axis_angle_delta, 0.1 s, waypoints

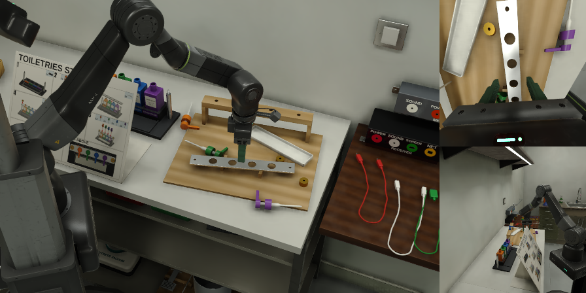R 133 -584 930, 0 1 -100, -93 36 0, 60. Base. Camera -1065 -189 2095, 71 -19 -67, -25 -97 1

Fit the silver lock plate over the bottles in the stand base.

position: 0.0 -0.1 -2.1; rotation: -0.60 0.32 0.74 0.3
base: 0.0 0.0 0.0
